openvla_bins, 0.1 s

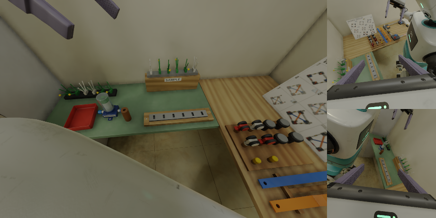R 258 51 105, -66 -2 75, 30 -92 24, 128. L -127 -168 197, 72 55 41, -21 74 -64, 128. Base. Head 24 51. Camera 530, 0 -62 -78

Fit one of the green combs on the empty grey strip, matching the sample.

128 128 128 128 128 128 255 126 125 139 124 120 123 243 128 128 128 128 128
